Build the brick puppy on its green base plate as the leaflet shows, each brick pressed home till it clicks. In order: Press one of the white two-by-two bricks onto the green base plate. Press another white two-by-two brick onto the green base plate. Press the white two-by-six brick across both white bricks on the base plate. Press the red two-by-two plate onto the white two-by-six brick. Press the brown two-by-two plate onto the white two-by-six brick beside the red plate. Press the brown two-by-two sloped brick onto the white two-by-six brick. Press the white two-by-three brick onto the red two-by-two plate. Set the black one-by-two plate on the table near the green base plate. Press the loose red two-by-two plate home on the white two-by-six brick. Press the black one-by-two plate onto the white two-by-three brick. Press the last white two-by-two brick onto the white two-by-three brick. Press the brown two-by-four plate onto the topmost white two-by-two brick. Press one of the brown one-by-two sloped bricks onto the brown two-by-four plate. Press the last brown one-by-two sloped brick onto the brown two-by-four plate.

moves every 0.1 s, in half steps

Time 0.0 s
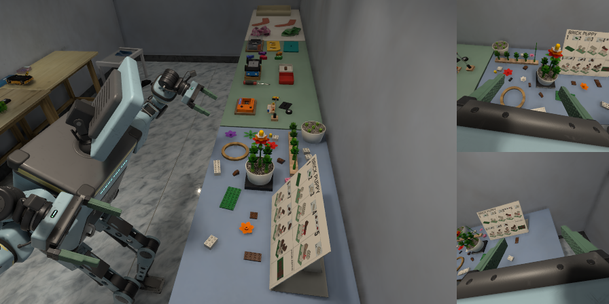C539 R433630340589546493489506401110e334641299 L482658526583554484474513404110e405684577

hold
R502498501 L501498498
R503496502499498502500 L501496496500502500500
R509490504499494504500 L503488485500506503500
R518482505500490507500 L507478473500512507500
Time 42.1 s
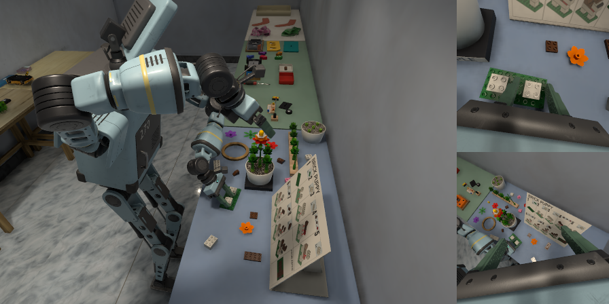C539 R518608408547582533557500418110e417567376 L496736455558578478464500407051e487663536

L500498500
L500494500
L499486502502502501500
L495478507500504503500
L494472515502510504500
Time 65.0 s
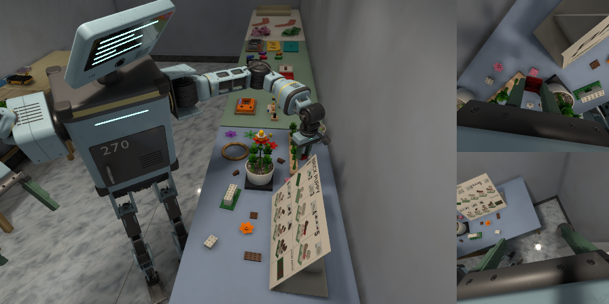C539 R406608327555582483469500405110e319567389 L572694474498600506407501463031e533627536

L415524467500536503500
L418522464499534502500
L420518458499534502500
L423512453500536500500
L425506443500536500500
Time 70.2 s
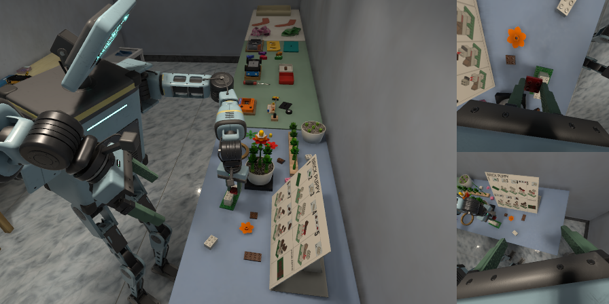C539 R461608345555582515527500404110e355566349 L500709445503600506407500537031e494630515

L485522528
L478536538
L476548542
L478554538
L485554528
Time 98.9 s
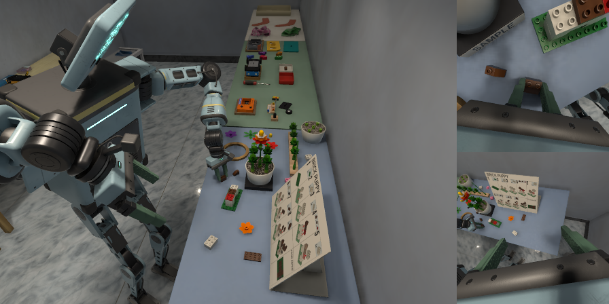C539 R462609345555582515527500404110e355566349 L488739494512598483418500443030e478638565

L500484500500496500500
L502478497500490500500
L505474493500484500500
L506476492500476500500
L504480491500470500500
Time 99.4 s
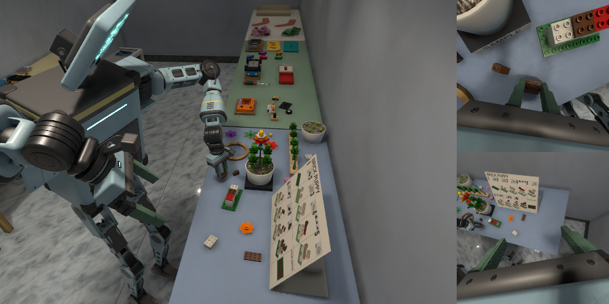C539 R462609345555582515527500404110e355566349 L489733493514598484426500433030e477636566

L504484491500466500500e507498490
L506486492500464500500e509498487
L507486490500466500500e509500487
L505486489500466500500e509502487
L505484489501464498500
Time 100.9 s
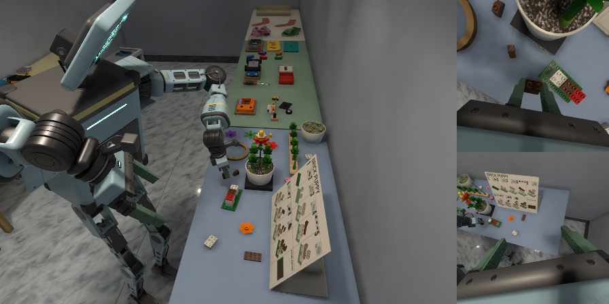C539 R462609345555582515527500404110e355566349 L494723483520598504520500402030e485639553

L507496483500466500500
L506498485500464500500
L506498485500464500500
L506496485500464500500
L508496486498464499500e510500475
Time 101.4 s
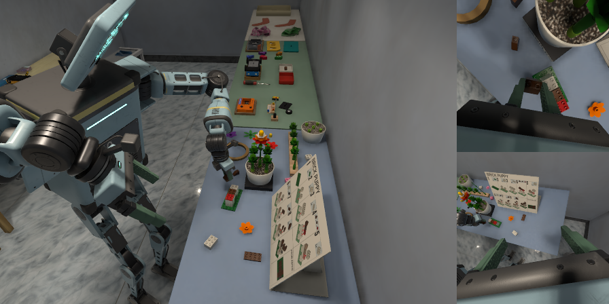C539 R462609345555582515527500404110e355566349 L496722479518598511552500414030e487641546

L506496485498464499500
L506496485500464500500
L506496485500464500500
L506496485500466500500
L506496485500466500500
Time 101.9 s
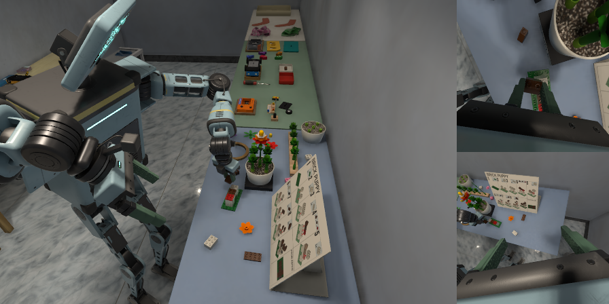C539 R462609345555582515527500404110e355567349 L497721475513598516578500437030e489642540

L506496485500464500500
L506500485500468500500
L505506486500472500500
L501512491500478500500
L501514496500486500500
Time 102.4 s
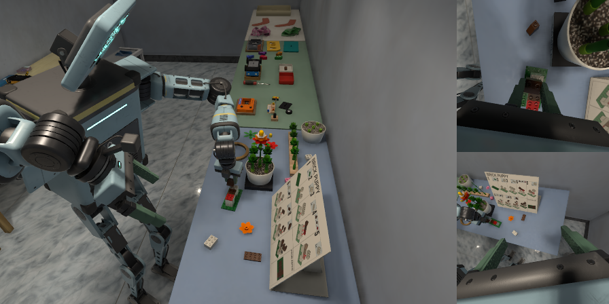C539 R462609345555582515527500404110e355567349 L498722471508598519592500462030e490645535

L502510497
L501508498
L500504500500500500500
hold
L500500500
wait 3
L502500501
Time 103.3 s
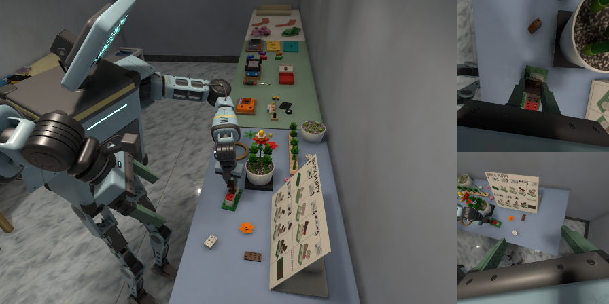C539 R462609345555582515527500404110e355567348 L498724471507598519593500464030e490646534

L506500502
L509502501500498500500
L509502501
L509502501
L509502501500498500500
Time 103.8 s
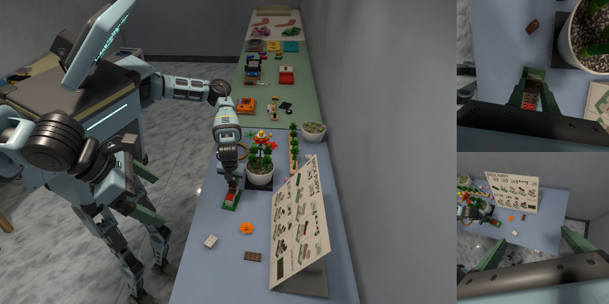C539 R462609345555582515527500404110e355567348 L501725471507598520594500465030e490646534

L506506502
L503510500
L500510500
L500510500
L500510500
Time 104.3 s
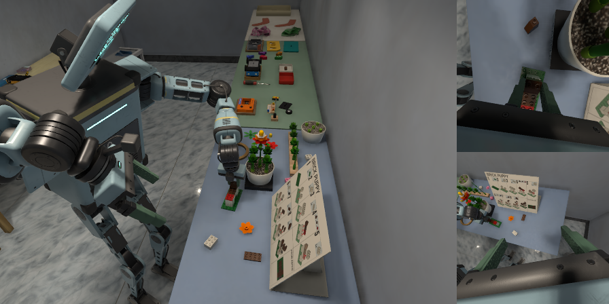C539 R462609345555582515527500404110e355567348 L501726471507598520594500466030e489647533

L500512500
L500514500
L500516500
L499518502
L500522503
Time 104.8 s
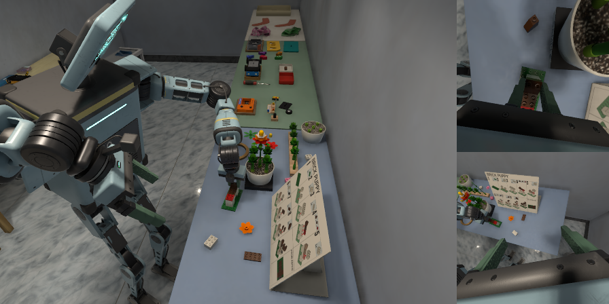C539 R461609345555582515527500404110e355566349 L501728471507598519594500466030e489647533

L500528503501500498500
L499532504e499508494
L499536504
L499542504
R507502500 L504502501
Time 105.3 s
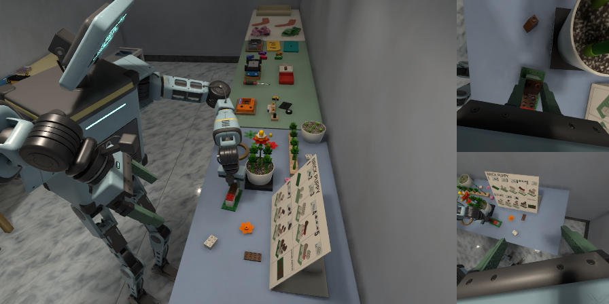C539 R461609345555582515527500404110e356566348 L502728471508598520594499466032e489647532

hold
hold
hold
hold
hold
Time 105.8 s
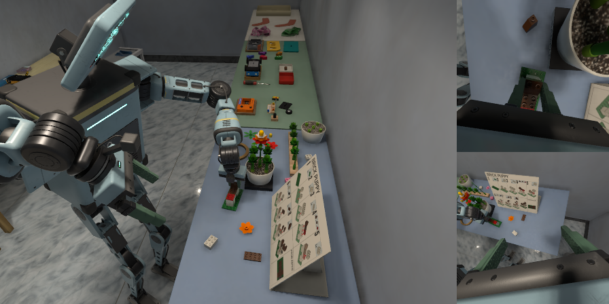C539 R462609345555582515527500404110e355566349 L502728471508598520594500466031e490647532

hold
hold
L498500499
L498500499500500500521
hold
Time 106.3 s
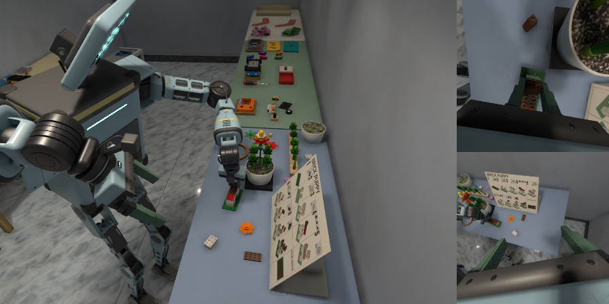C539 R462609345555582515527500404110e355566349 L502728470508598520594500466032e490647532

hold
hold
hold
L500498500
L500494500
L500486497500502500500
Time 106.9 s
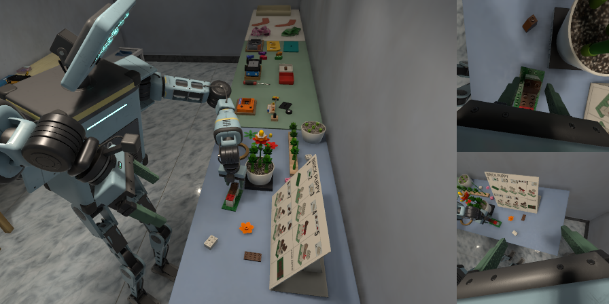C539 R462609345555582515527500404110e355566349 L502727470508598520594500466052e490647532

L496478495501504498500
L495474487503510500500
L492476477503518500500
L487482466503526500500
L486488461503532500511
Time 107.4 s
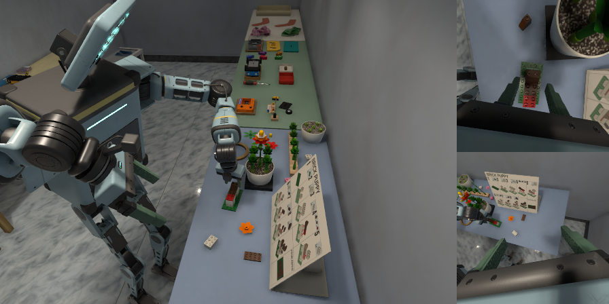C539 R462609345555582515527500404110e355566349 L500721466511597520588499453052e491644529

L486492458504536498500
L484492457504536498500
L482492456504536498500
L483494454502536497500e503490461
L483496454502536497500
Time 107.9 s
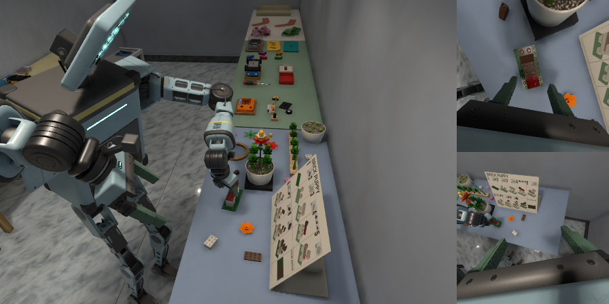C539 R462609345555582515527500404110e355566349 L495719454520596518567499426063e492643518

L483498454502536497500
L485500455502536497500
L485500455502536497500
L483500454502536497500
L483502454501534496500
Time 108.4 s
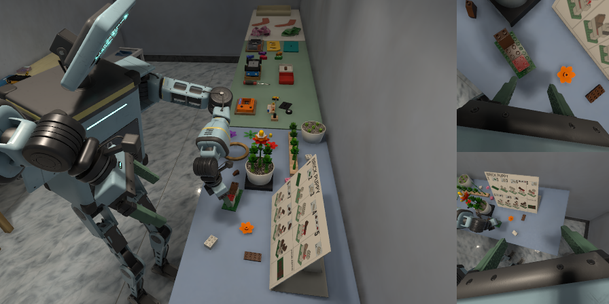C539 R462609345555582515527500404110e355566349 L491719441529595511538500407063e491643508

L483502454500534497500
L483502454501536498500
L482502453501536496500
L482504453501536496500e494494464
L483506454501536496500e494494467
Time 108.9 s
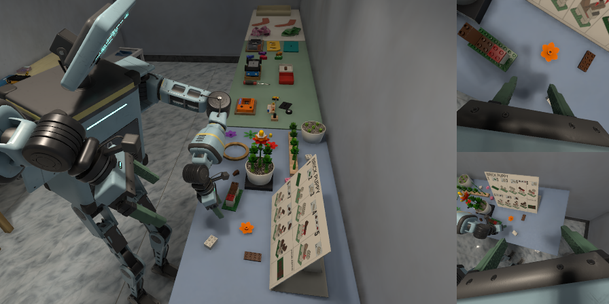C539 R462609345555582515527500404110e355566349 L485719429534594501505500400063e490642498

L483510454500536497500e492498470
L482514456500536497500
L484516457498536496500
L484520457498536496500
L482518456498536496500
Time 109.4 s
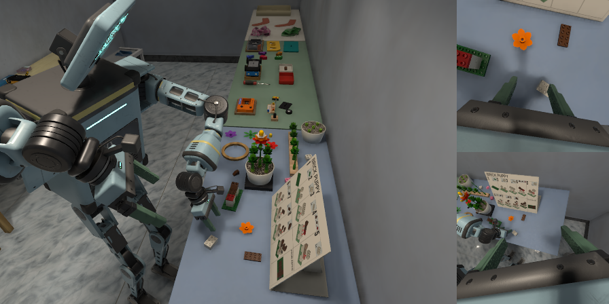C539 R462610345555582515527500404110e355566349 L481723416536593488470499405063e487643490

L484518457498534496500
L483520458498534496500
L484524464500530497500
L488524472500524497500
L492522480498516499500
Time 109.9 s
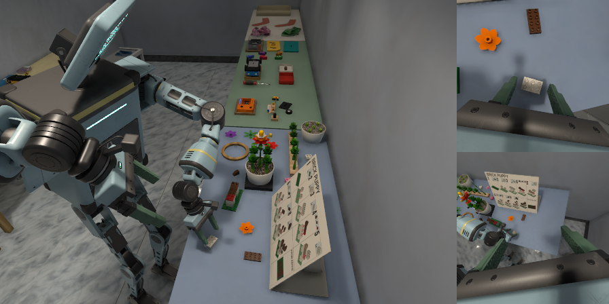C539 R462609345555582515527500404110e355566349 L476729406534591477444500417063e484646485

L495518489498510499500
L498512496
L500508500
L500504500
hold
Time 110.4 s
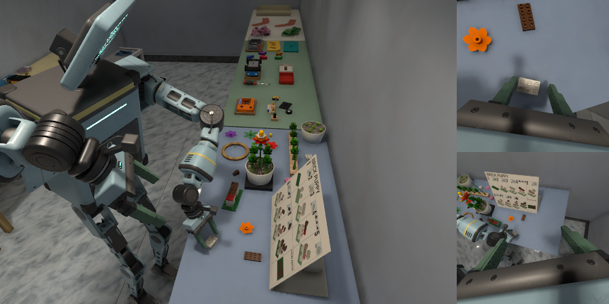C539 R462609345555582515527500404110e355566349 L475732404533591475440500420063e483648484

hold
hold
L500504503e501494498
L503510507
L501522508502502501500
L501530508
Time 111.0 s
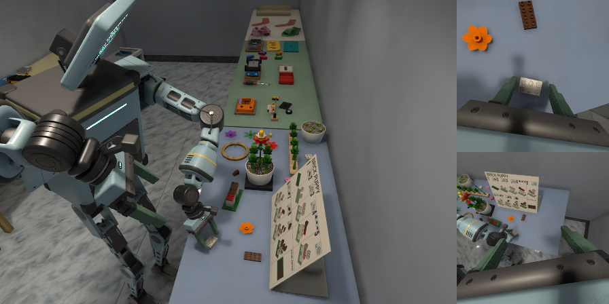C539 R462609345555582515527500404110e355566349 L476735406533591475440500420063e483649484

L499524504
L500514500
hold
hold
L500500500500500500460
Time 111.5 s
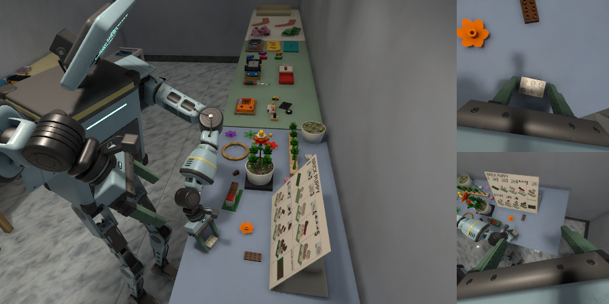C539 R462609345555582515527500404110e355566349 L476739406532591475439500420063e482651484

L500500500500500500460
L500500500500500500460
L500500500500500500490
L500500500500500500490
L500498500500500500490
L500492503
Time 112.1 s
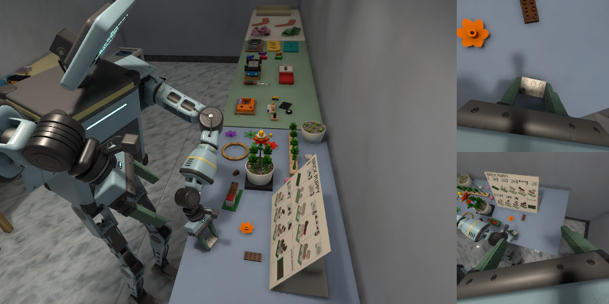C539 R462609345555582515527500404110e355566349 L476738406532591475439500420046e482651484

L503482507500498500500
L506472512500496500500
L510458527500494500500
L518446544500490500500
L525446562500488500500e530458555
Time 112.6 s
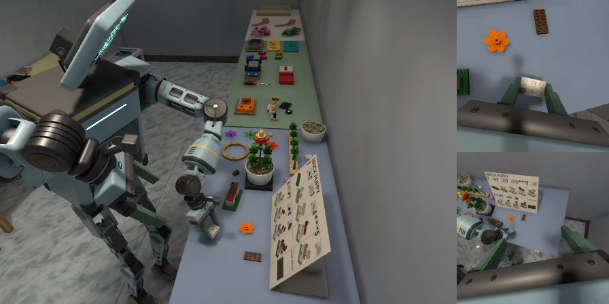C539 R462609345555582515527500404110e355566349 L479727414534591477444500417046e487645490

L530452575500486500500e529458567
L534462587502484501500e525466579
L538472593502482501500e519474584
L538484595500482500500e512482587
L539492594500484500500e507486588
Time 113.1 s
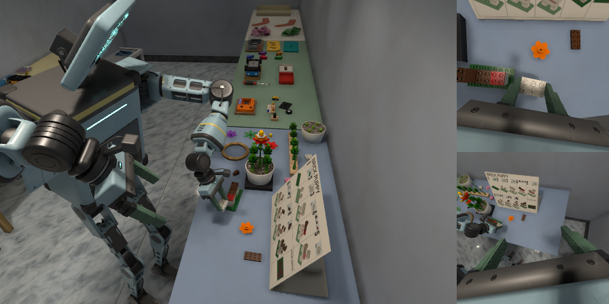C539 R462609345555582515527500404110e355567348 L490719438537591482458499409046e493637512

L533500585502486501500e499490578
L526506570500488500500e496496561
L518512547500492500500
L510516527
L506508512501498498500
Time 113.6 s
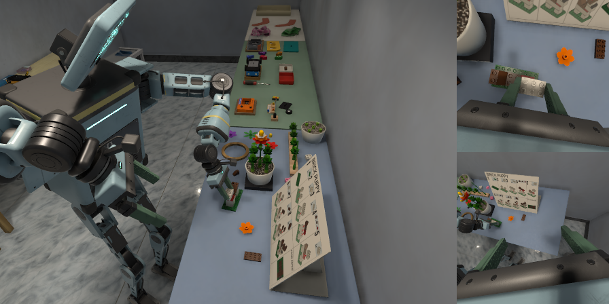C539 R462609345555582515527500404110e355566348 L495721452538591485465500406046e492636527

L502506504
hold
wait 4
L502502501
L506504499500498500500
L506506499
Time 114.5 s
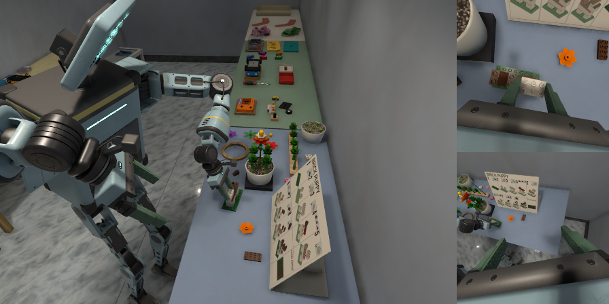C539 R462609345555582515527500404110e355566348 L496722452539591486466500406046e492637527

L504508498
L501510498
L500510500
L499512502
L500512500
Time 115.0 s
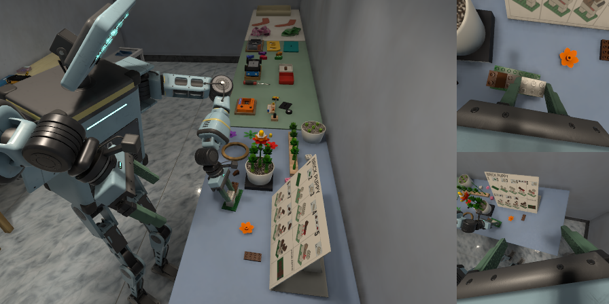C539 R462609345555582515527500404110e355566349 L496725452539591486466500406046e492638526

L500512500
L500516500
L499520502
L499520502
L500526503
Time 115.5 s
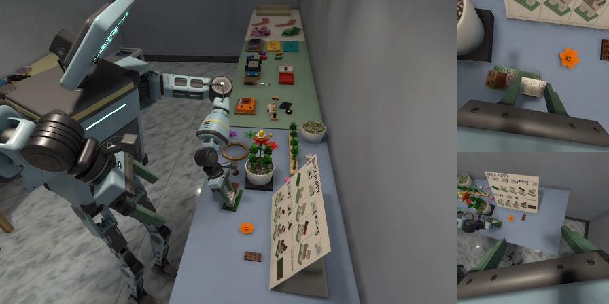C539 R461609345555582515527500404110e355566349 L497726452539591486466500406046e492639526

L500530503
L500534503
L499540504
R506502499 L503502500500500500500
L500502503502500504500
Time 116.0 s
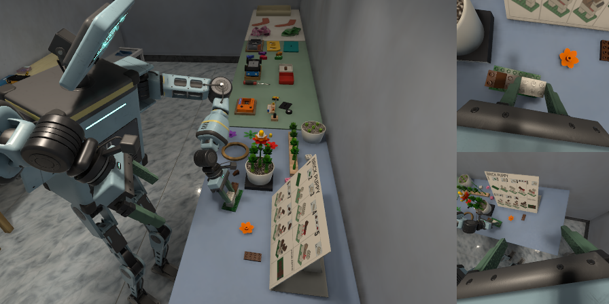C539 R462610345555582515527500404110e356567348 L496726452541590485466500406047e492640526

R503496500
L499502502500500503500
hold
hold
L500502500500500503511
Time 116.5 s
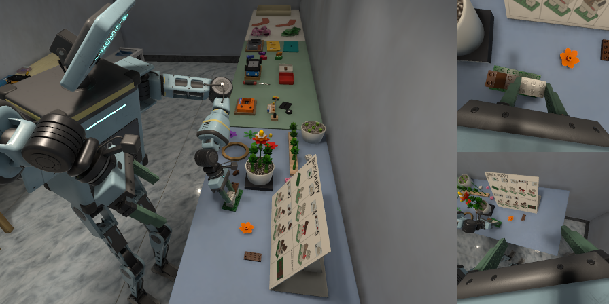C539 R462610345555582515527500404110e355567348 L497726452539591486466500406046e492640526

L499502502
hold
L497500500
hold
L500498500
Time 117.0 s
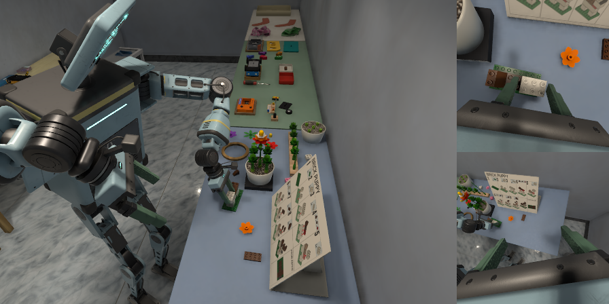C539 R462610345555582515527500404110e355567348 L496726452539591486466500406057e492640527

L500496500
L500488500
L500478503
L499470512502506501500
L498470523502512504500e499470533
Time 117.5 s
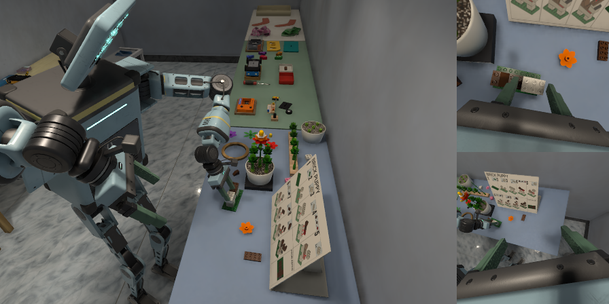C539 R462610345555582515527500404110e355567348 L497722452538591486466500406057e492637529

L499478536501520506500e493468549
L498486548501526506489
L496494558504532505500
L497498564505534506500
L498498565504534508500
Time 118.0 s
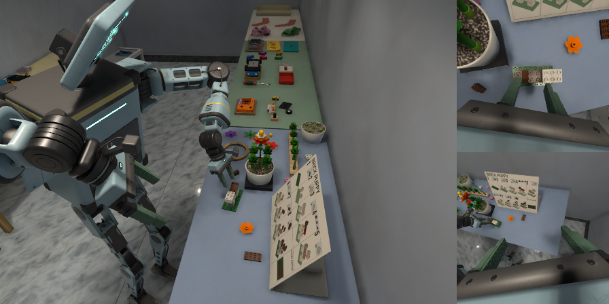C539 R462610345555582515527500404110e356566348 L496718467529593480442500419046e488630547

L496500565504534508500
L497500567505536506500e463496570
L497500567507536505500e459500569
L500502566507536505500e458504563
L506502565507536505500
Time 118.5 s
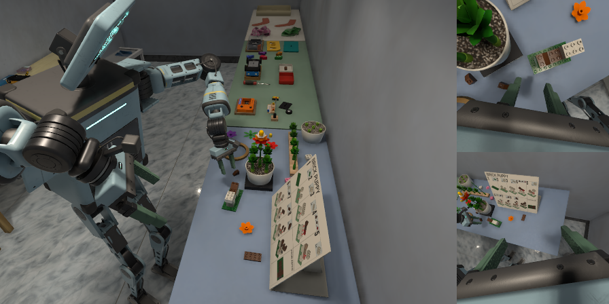C539 R462610345555582515527500404110e355566349 L496717485517596476418500442046e478629566

L512506567508534506500
L519504563508534503500
L525508562508536503500
L531510561508536503500
L532510562508536503500
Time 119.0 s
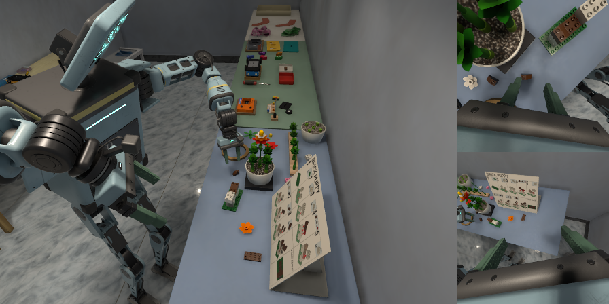C539 R462610345555582515527500404110e355566348 L502719502506598479404500472046e470628575

L532510562509536501500
L532510562509536501500
L535512561509536501500
L539514562508536499500
L545516561508536499500
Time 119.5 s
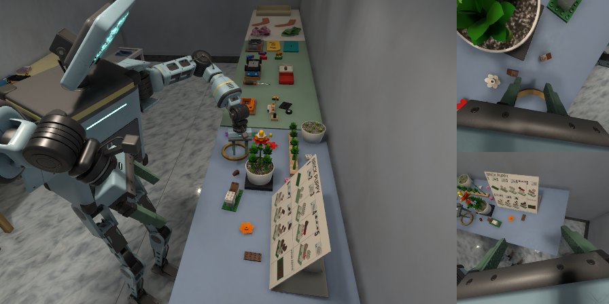C539 R462610345555582515527500404110e356566348 L512722519499599486400500506046e468628577

L548518563508536499500
L549520562508536499500
L551520563508536499500
L551520563510536497500
L552520561508534496500
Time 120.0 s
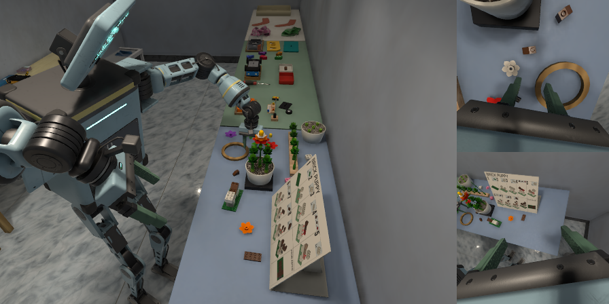C539 R462610345555582515527500404110e356566348 L527728536497600494408500539046e472630573

L551520560508534496500
L547522555508532496500
L540524548505528496500
L529524535504520498500
L519520521504512498500
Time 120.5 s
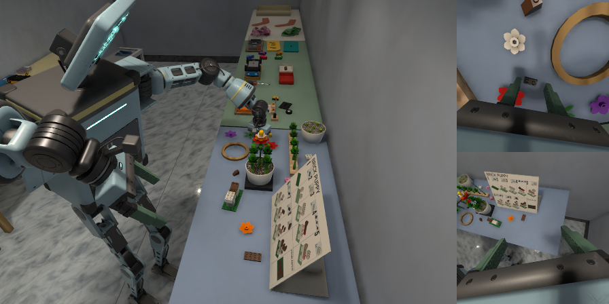C539 R462610345555582515527500404110e356566348 L538734549499600499421500561046e477635566

L509514509
L502508504501502498500
hold
hold
hold
L500506497
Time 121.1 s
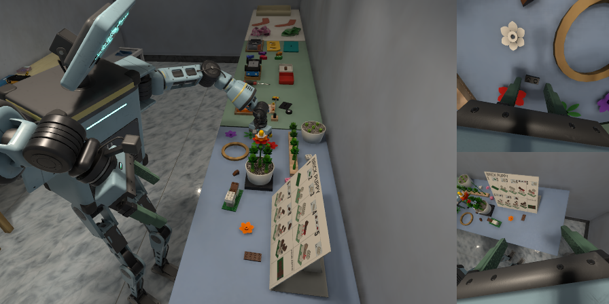C539 R462610345555582515527500404110e356566348 L540736550500600500423500564046e478637565

L501510496500502500500
L500518493499504502500
L501524496
L500522497500502500500
L500512500
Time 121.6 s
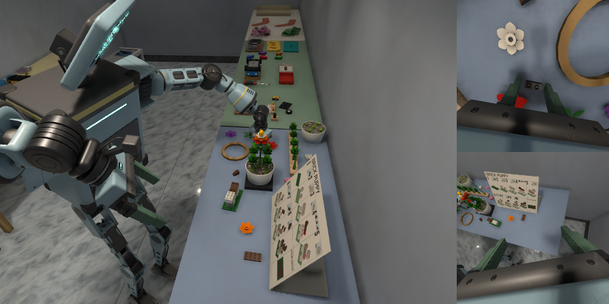C539 R462610345555582515527500404110e356566348 L539741549499600500424500565046e479640562

hold
hold
L500500500500500500460
L500500500500500500460
L500500500500500500460
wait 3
